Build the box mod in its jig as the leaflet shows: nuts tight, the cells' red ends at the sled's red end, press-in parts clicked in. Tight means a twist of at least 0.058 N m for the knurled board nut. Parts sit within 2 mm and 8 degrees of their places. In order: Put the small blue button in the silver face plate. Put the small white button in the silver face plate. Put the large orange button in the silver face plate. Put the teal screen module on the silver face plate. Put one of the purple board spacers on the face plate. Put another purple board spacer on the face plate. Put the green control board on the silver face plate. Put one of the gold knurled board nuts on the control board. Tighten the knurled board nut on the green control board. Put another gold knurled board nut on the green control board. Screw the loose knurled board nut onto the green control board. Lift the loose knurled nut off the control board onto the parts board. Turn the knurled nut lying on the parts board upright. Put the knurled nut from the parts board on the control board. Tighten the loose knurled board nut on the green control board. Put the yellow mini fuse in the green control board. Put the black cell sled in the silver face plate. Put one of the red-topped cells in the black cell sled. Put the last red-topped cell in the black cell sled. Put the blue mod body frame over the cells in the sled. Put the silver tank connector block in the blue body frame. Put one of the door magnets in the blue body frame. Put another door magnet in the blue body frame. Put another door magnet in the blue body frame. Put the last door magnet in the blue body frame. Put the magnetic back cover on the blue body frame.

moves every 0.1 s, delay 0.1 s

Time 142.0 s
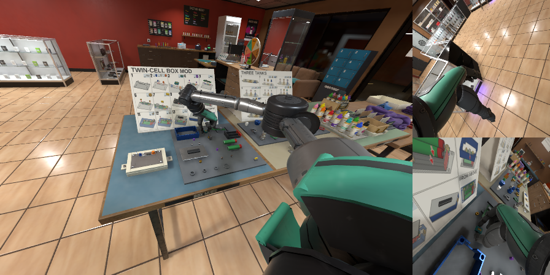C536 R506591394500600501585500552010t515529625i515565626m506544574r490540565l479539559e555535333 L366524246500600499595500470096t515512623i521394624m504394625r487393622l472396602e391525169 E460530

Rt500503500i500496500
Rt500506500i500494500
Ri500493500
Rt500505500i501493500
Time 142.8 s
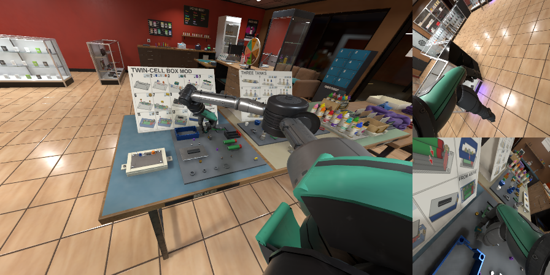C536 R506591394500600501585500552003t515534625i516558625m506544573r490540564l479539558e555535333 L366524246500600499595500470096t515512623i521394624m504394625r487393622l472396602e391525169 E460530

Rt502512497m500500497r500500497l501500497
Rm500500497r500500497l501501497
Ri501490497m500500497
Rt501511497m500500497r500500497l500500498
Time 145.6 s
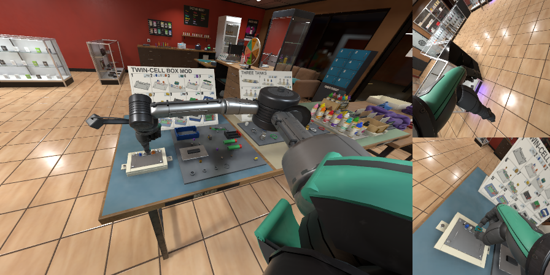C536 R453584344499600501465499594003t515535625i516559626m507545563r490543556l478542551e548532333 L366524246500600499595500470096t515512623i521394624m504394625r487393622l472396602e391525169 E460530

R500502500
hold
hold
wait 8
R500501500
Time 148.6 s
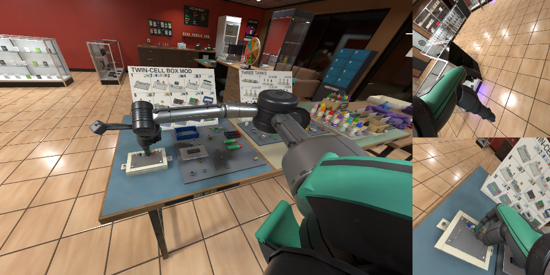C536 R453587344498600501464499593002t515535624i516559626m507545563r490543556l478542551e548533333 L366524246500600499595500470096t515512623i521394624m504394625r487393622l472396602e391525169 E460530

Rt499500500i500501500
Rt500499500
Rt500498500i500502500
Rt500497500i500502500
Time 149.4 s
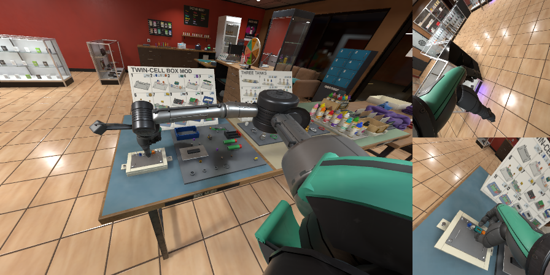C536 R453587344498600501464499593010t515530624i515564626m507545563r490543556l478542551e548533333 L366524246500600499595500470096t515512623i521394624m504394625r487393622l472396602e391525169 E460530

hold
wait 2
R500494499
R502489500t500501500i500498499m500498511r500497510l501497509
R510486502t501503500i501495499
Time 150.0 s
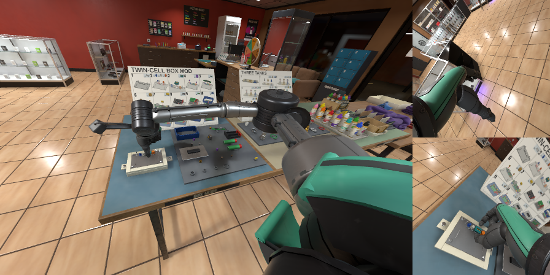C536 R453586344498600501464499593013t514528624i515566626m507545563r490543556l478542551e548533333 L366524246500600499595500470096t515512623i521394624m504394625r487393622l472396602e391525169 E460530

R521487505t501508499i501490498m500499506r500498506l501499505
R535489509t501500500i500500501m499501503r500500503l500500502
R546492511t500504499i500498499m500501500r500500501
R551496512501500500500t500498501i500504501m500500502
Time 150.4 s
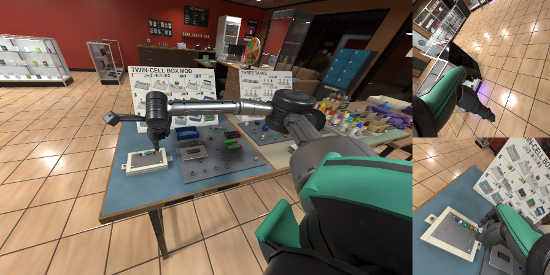C536 R464581347498600501465498593005t515532624i516561625m506543573r490540565l479539559e557532333 L366524246500600499595500470096t515512623i521394624m504394625r487393622l472396602e391525169 E460530

R552498512i500502500m500500501
R552499512
R552500512t500499500
R552502512
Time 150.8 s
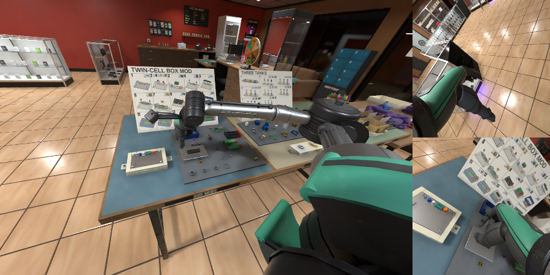C536 R488580353498600502464497593008t515531624i516563625m506544574r490540566l479539559e584534322 L365524246500600499595500470096t515512623i521394624m504394625r487393622l472396602e391525169 E460530

R552504512
R552505512
R550507512501500500500
R544508510e529505466
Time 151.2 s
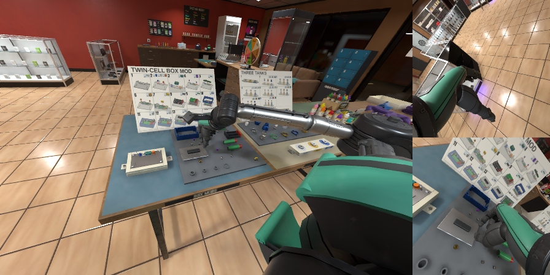C536 R506582357498600502464497593008t515530624i516563625m506544574r490540566l479539559e597535312 L366524246500600499595500470096t515512623i521394624m504394625r487393622l472396602e391525169 E460530

R537509508e522506471
R526509506
R516508504
R507507502
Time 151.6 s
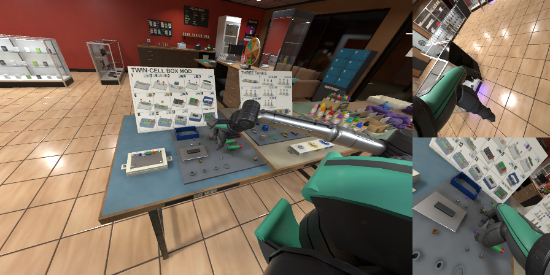C536 R520586361498600503464496593008t515530624i516563625m506544574r490540566l479539559e607537299 L366524246500600499595500470096t515512623i521394624m504394625r487393622l472396602e391525169 E460530

R502502501
R500500500
hold
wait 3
R498504501
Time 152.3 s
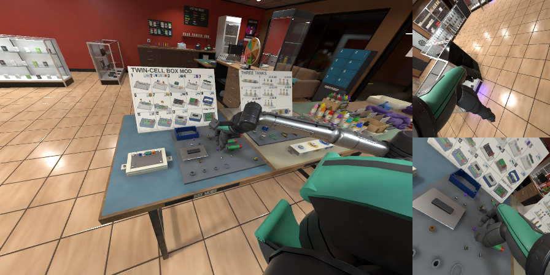C536 R521587361498600503464496593008t515530624i516563625m506544574r490540566l479539559e608537298 L366524246500600499595500470096t515512623i521394624m504394625r487393622l472396602e391525169 E460530

R496509502t500502500i500499500
R496511501t500504499i500498499m500500499
R498509501t500502500i500499500m499500500
R500506500t500502500i500498500m500500499
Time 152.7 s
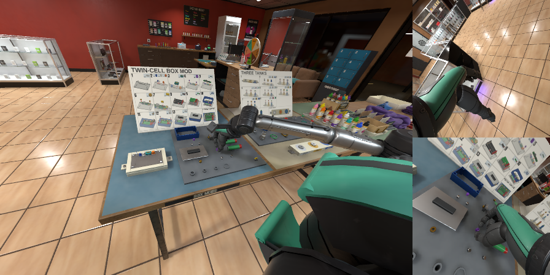C536 R520591362498600503464496593005t515533624i516561625m506544574r490540566l479539559e607537300 L366524246500600499595500470096t515512623i521394624m504394625r487393622l472396602e391525169 E460530

Rt500503500i500498500m500500497r500500498l500500498
Rt500503499i500497499r500500497l501500497
Rt500503499m500500497r500500497
Ri500498500m500500497r500500497l501501498
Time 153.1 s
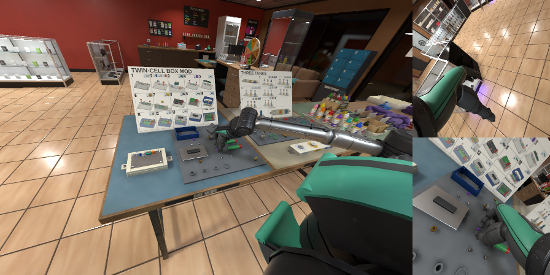C536 R520592362498600503464496593001t515535624i516558624m506544571r490540563l479539557e607537300 L366524246500600499595500470096t515512623i521394624m504394625r487393622l472396602e391525169 E460530

Rr500501498
Rm500500498l500501499
Rt500503500
Rl500500499
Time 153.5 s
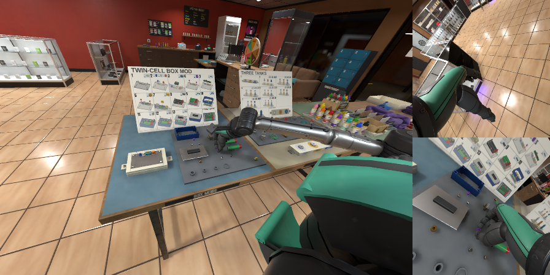C536 R520592362498600503464496593000t515535624i516557625m506544568r490541561l479540555e607537300 L366524246500600499595500470096t515512623i521394624m504394625r487393622l472396602e391525169 E460530

Ri500499500r500500499
Rt500503499
Rt500504499i500498499
R500500501
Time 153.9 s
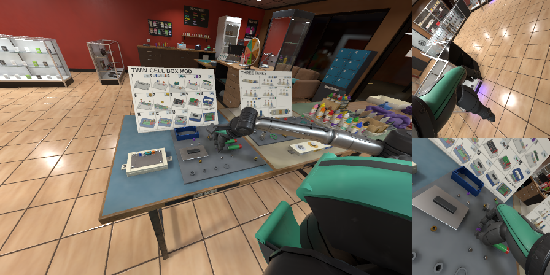C536 R520591362498600503464496593000t515536624i516557625m506544568r490541560l479540555e607537300 L366524246500600499595500470096t515512623i521394624m504394625r487393622l472396602e391525169 E460530

R500496501
R498492500
R491488497t500502500
R481486494
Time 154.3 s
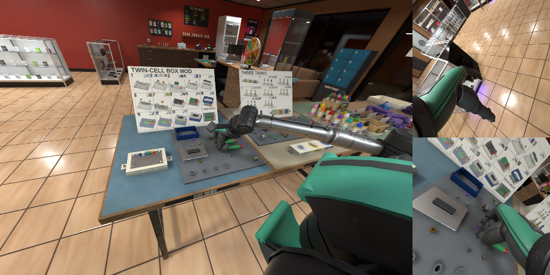C536 R518589361498600503465496593000t515537624i516557624m506544568r490541560l479540555e606537301 L366524246500600499595500470096t515512623i521394624m504394625r487393622l472396602e391525169 E460530

R467486491
R456487489t500502499
R451489488
R451490487
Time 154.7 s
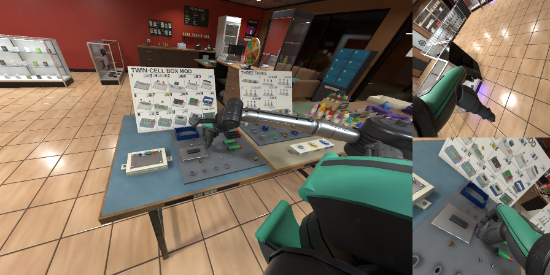C536 R502584357498600503464496593000t515537624i516557624m506544568r490541560l479540555e596535313 L365524246500600499595500470096t515512623i521394624m504394625r487393622l472396602e391525169 E460530

R451491487
R451492487e458493531
R451493486e453492528
R451493487e452492524
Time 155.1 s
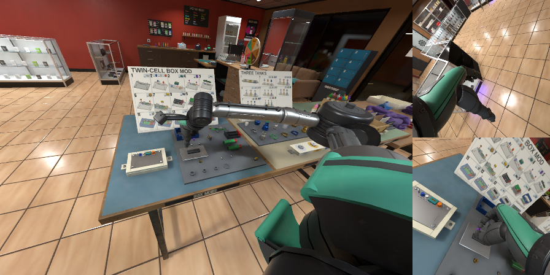C536 R484581352498600503464497593000t515537624i516557624m506544568r490541560l479540555e583534323 L366524246500600499595500470096t515512623i521394624m504394625r487393622l472396602e391525169 E460530

R450495487e450493520
R450496487e448493516
R451498486
R452500486
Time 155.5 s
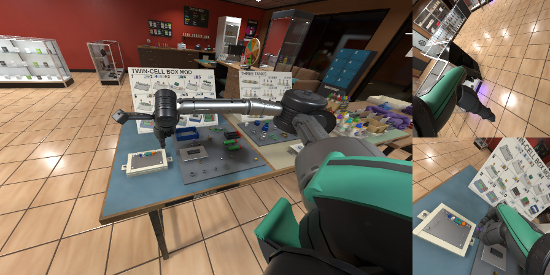C536 R464580346498600503464497593000t515537624i516557624m506544568r490541560l479540555e562531331 L365525246500600499595500470096t515512623i521394624m504394625r487393622l472396602e391525169 E460530

R456499488501500501500
R463502490
R475504493
R485506495i500498500e483498499
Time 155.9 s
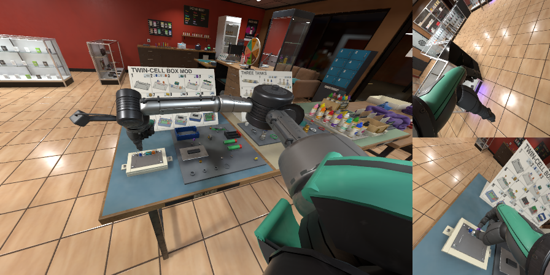C536 R446580341498600503465496593000t515537624i516557624m506544568r490541560l479540555e540531333 L366524246500600499595500470096t515512623i521394624m504394625r487393622l472396602e391525169 E460530

R493504498e494499500
Re498500500
hold
Ri500497499
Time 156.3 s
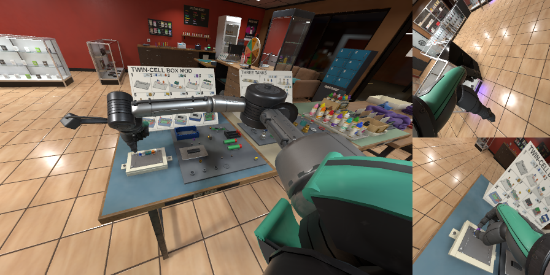C536 R444581340498600503465496593000t515537624i516557625m506544568r490541560l479540555e538530333 L366524246500600499595500470096t515512623i521394624m504394625r487393622l472396602e391525169 E460530

hold
hold
hold
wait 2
R500501500
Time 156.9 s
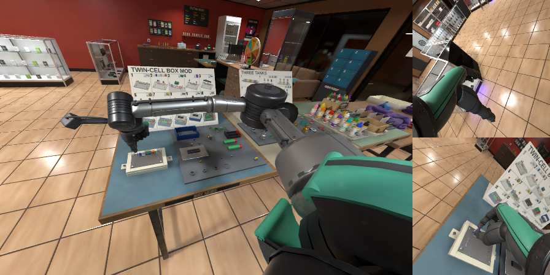C536 R444581340498600503465496593000t515537624i516557625m506544568r490541560l479540555e538530333 L366524246500600499595500470096t515512623i521394624m504394625r487393622l472396602e391525169 E460530

R500502500
R500503499
R500504499
R500504500
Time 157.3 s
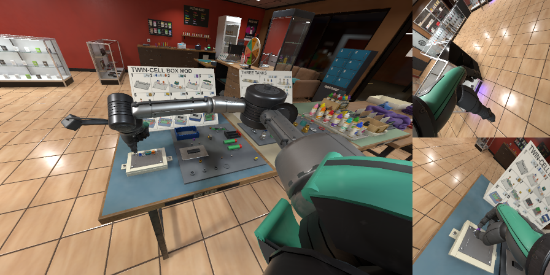C536 R444582340498600503465496593000t515537624i516557625m506544568r490541560l479540555e538531333 L366524246500600499595500470096t515512623i521394624m504394625r487393622l472396602e391525169 E460530

R500503500
R500502500
R500502500
R500502500
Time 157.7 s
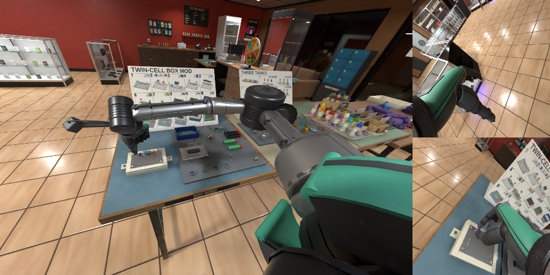C536 R444583340498600503465496593000t515537624i516557625m506544568r490541560l479540555e538531333 L366524246500600499595500470096t515512623i521394624m504394625r487393622l472396602e391525169 E460530

R500502500
R500502500
R501503500
R501504500
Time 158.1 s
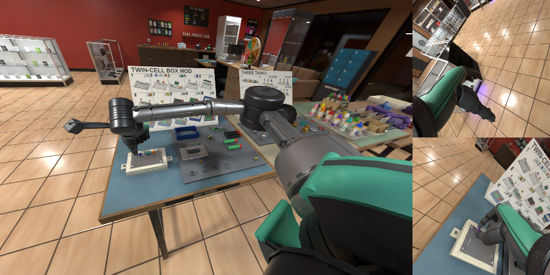C536 R444584340498600503465496593000t515537624i516557625m506544568r490541560l479540555e538532333 L366524246500600499595500470096t515512623i521394624m504394625r487393622l472396602e391525169 E460530

R500504500
R500504500
R500504499
R500503499
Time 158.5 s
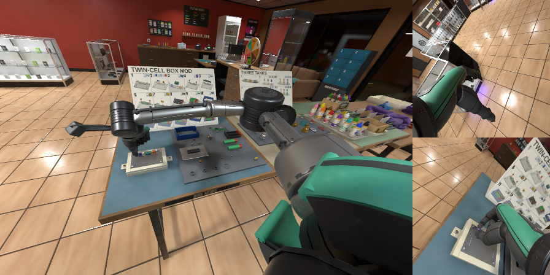C536 R444586340498600503465496593000t515537624i516557625m506544568r490541560l479540555e538532333 L366524246500600499595500470096t515512623i521394624m504394625r487393622l472396602e391525169 E460530

R500502500
hold
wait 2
Rt500501500i500499500
Rt499500500i500499500
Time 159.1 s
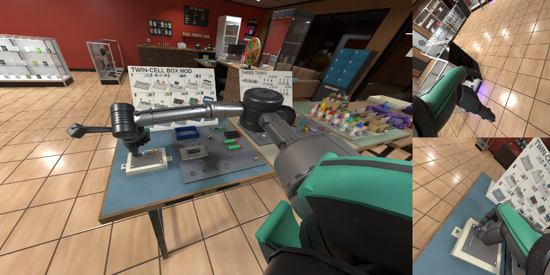C536 R444587340498600503465496593000t515537624i516557625m506544568r490541560l479540555e538533333 L366524246500600499595500470096t515512623i521394624m504394625r487393622l472396602e391525169 E460530

Rt500499500i500501500
Rt500498500i500502500
hold
hold
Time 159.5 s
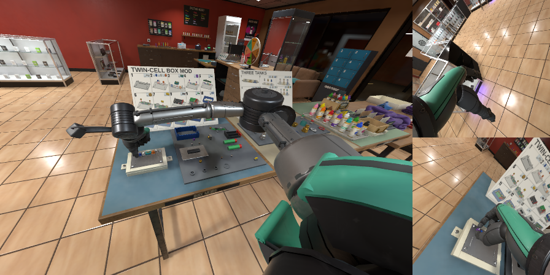C536 R444587340498600503465496593001t515535624i516558625m506544568r490541560l479540555e538533333 L366524246500600499595500470096t515512623i521394624m504394625r487393622l472396602e391525169 E460530

Rt500498500i499502500m500500502r500500502l500500502
Rt500498500r500499503l500499503
Ri499502500m500500502l500499504
Rt500498500m500500502r500500502
Ri500501500m500500502r500500502
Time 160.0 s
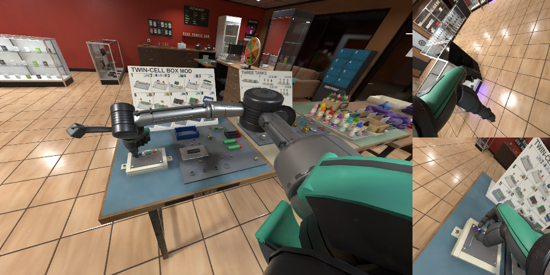C536 R444587340498600503465496593005t515533624i516561625m506544571r491540563l479539558e538533333 L366524246500600499595500470096t515512623i521394624m504394625r487393622l472396602e391525169 E460530

R500495499m500500502l500500501
R500488499m500500502r500500502
R505483503500496500500t500499500i499502500m500500502
R512484509500490500500
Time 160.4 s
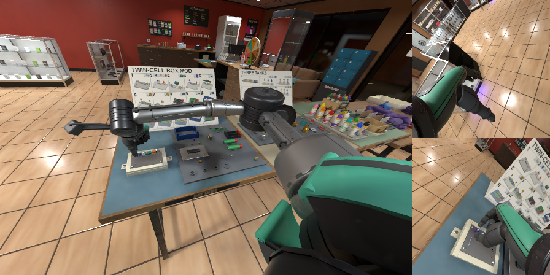C536 R444584340498600504464496593006t515532624i516561625m506544573r491540565l478539559e538532333 L366524246500600499595500470096t515512623i521394624m504394625r487393622l472396602e391525169 E460530

R522487516500481500500
R531491522499473500500i500501500e555499496
R537495526499468500500e560501491
R539497528499467500500e557503487
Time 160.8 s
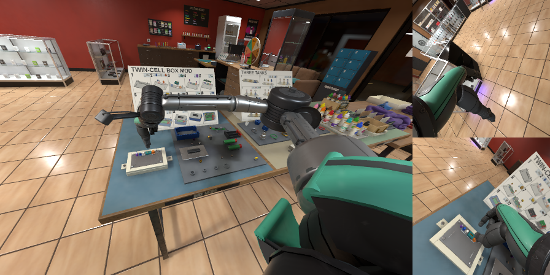C536 R454579347497600502438496578008t515531624i515563625m506544574r491540566l478539559e553531333 L366524246500600499595500470096t515512623i521394624m504394625r487393622l472396602e391525169 E460530

R539498528500466500500e548504485
R539500528500466500500
R538501528500466500500
R538503528499466500500
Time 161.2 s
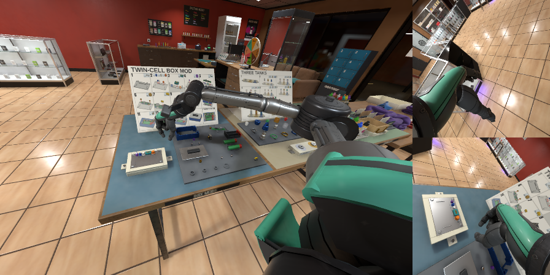C536 R469578359497600501409497540008t515531624i515563625m506544574r491540566l478539559e574533328 L366524246500600499595500470096t515512623i521394624m504394625r487393622l472396602e391525169 E460530

R538504528499466500500
R538505528500466500500
R535506526500468501500
R530507522499472501500
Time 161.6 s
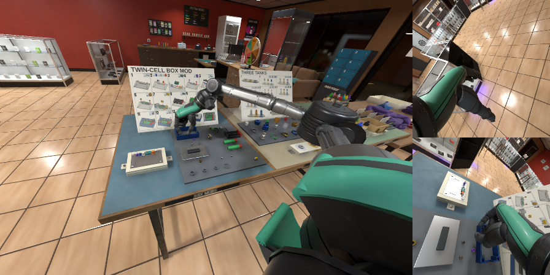C536 R485580371496600500400496494008t515531624i515563625m506544574r491540566l478539559e578535326 L366524246500600499595500470096t515512623i521394624m504394625r487393622l472396602e391525169 E460530

R523508517500478500500
R516509511500485500500
R509510507500491499500
R504512503500496499500
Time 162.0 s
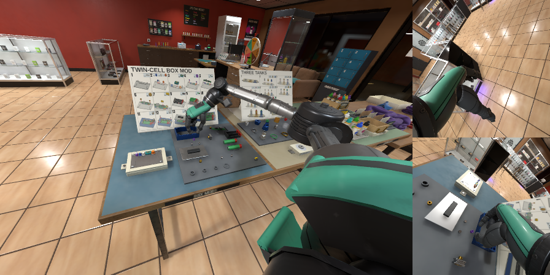C536 R494584378495600498406495466008t515531624i515563625m506544574r491540566l478539559e572537328 L366524246500600499595500470096t515512623i521394624m504394625r487393622l472396602e391525169 E460530

R501510500
hold
hold
hold
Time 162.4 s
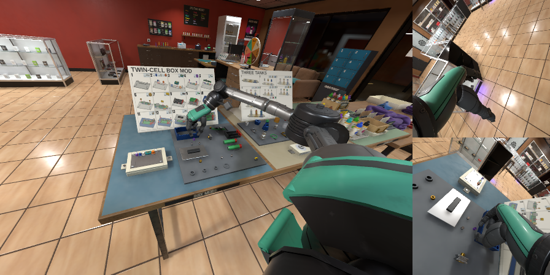C536 R494587378496600498407496465008t515531624i515563625m506544574r491540566l478539559e572538328 L366524246500600499595500470096t515512623i521394624m504394625r487393622l472396602e391525169 E460530

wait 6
R499504497
R498509495t500501500i500499500e502498499
R498511496t500502500i500498500
R499508499t500503499i500497499m500500497r499500498l501500498
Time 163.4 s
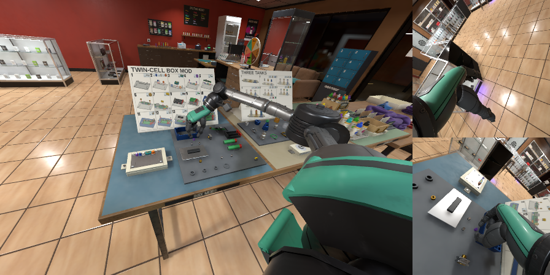C536 R493589376496600498406496465007t515531624i515563625m506544574r491540566l478539559e572537328 L366524246500600499595500470096t515512623i521394624m504394625r487393622l472396602e391524169 E460530

R500506500t501499500i500501500m500499500r499500500l501500500
Rt500502500i500497500m500500499r500500499l500500499
Ri500498500m500500498r500501498l500501498
Rt500502500m500500497r500500497l500500498
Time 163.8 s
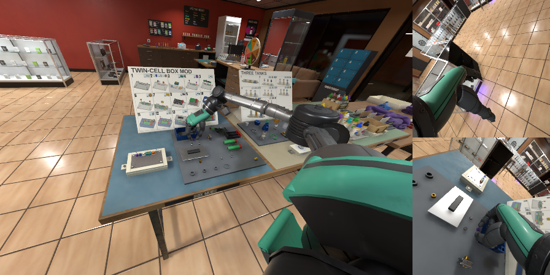C536 R493591377496600498406496465004t515533624i516561625m507544573r490540565l479539558e572538328 L365524246500600499595500470096t515512623i521394624m504394625r487393622l472396602e391525169 E460530

Rt500503499i500498499m500500497r500500497l500501498
Rm500500497r500501498l500500498
Rt500502500i500499500r500501498
hold
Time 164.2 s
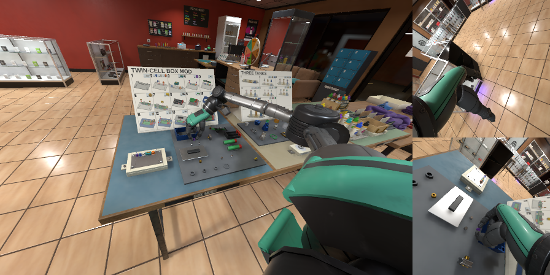C536 R493592377496600498406496465000t515536623i516558624m507544569r490541561l478540556e572538328 L365524246500600499595500470096t515512623i521394624m504394625r487393622l472396602e391525169 E460530

hold
Rt500501500i500499500
Rt500502500
Ri500498500
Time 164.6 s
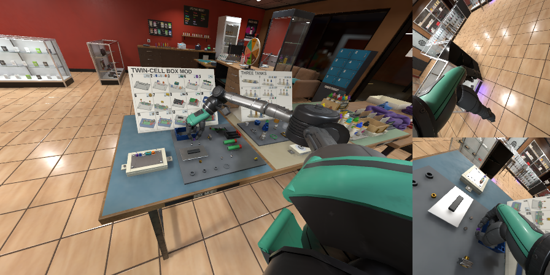C536 R493591377496600498406496465000t515536624i516558624m507544568r490541561l478540555e572538328 L366524246500600499595500470096t515512623i521394624m504394625r487393622l472396602e391525169 E460530

hold
Rt500503499
R500499499i500497499
R500496499
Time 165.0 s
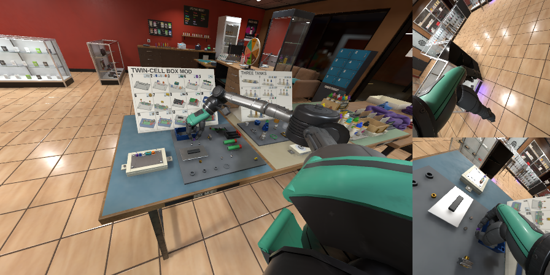C536 R493591377496600498406496465000t515537624i516557625m507544568r490541561l478540555e572538328 L366524246500600499595500470096t515512623i521394624m504394625r487393622l472396602e391525169 E460530

R500491500
R500484500
R499478499500501500500
R495480495500507500500
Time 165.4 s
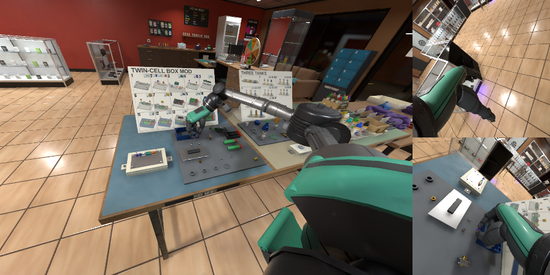C536 R493585376496600498406496465000t515537623i516557625m507544568r490541561l478540555e573537328 L366524246500600499595500470096t515512623i521394624m504394625r487393622l472396602e391525169 E460530

R489486490500515500500
R483490485500524500500
R478491481500530500500
R476493478500533500500
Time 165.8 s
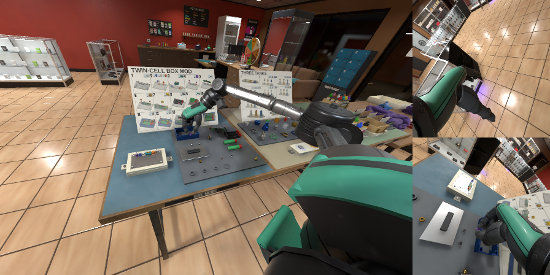C536 R487581371496600499400496495000t515537623i516557625m507544568r490541561l478540555e579536325 L366524246500600499595500470096t515512623i521394624m504394625r487393622l472396602e391525169 E460530

R475494477500533500500
R474495477500533500500
R474497477500534500500
R474498478501534501500e487494507
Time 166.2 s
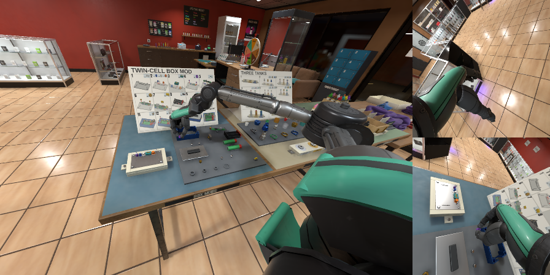C536 R477579361497600501409497541000t515537623i516557625m507544568r490541561l478540555e580534324 L365524246500600499595500470096t515512623i521394624m504394625r487393622l472396602e391525169 E460530

R475498478501534501500e481493510
R475498479500534501500e472494513
R475500479500534501500e463494515
R477501481500530500500e459495514
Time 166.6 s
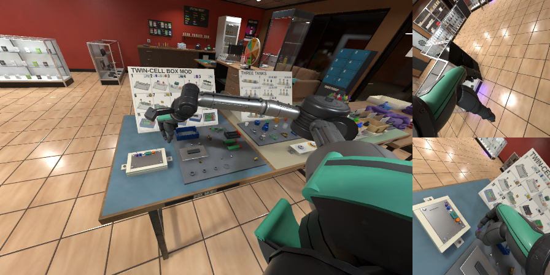C536 R466579352496600502438496579000t515537623i516557625m507544568r490541561l478540555e569532329 L366524246500600499595500470096t515512623i521394624m504394625r487393622l472396602e391524169 E460530

R481503484500525500500
R486504489500519500500
R492506492500513500500
R496504495
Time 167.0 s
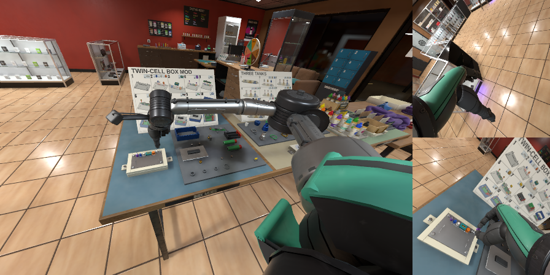C536 R461580347497600503462496592000t515537623i516557625m507544568r490541561l478540555e559532332 L365524246500600499595500470096t515512623i521394624m504394625r487393622l472396602e391525169 E460530

R499501498500502499500
hold
hold
hold
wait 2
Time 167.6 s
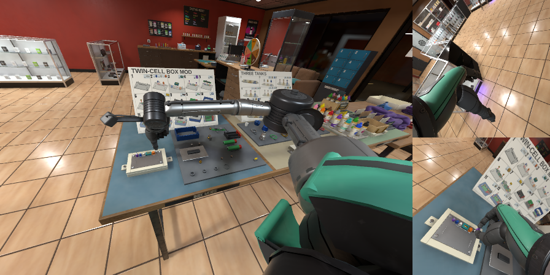C536 R460581346498600503465496594000t515537623i516557625m507544568r490541561l478540555e555532333 L365524246500600499595500470096t515512623i521394624m504394625r487393622l472396602e391525169 E460530

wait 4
R500501500
R500502501
R500504501
R500504501
R500503500
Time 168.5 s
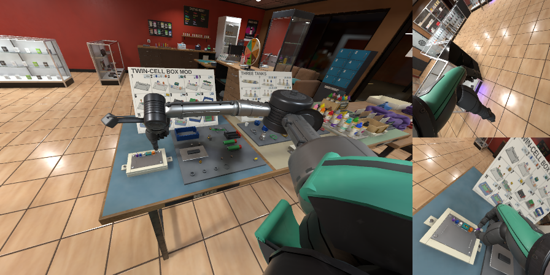C536 R460582347498600503465497594000t515537623i516557625m507544568r490541561l478540555e555532333 L365524246500600499595500470096t515512623i521394624m504394625r487393622l472396602e391525169 E460530

R500502500
R500502499
R500502499
R500502500
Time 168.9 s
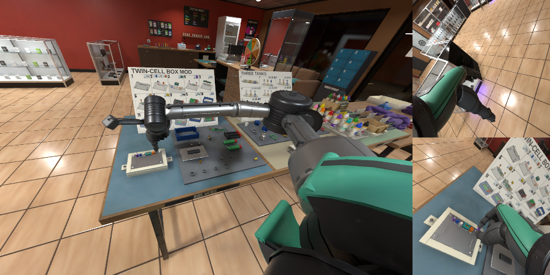C536 R460584347498600503465496594000t515537623i516557625m507544568r490541561l478540555e555533333 L365524246500600499595500470096t515512623i521394624m504394625r487393622l472396602e391525169 E460530

R500502500
R500503500
R500503500t501502500
R501504500
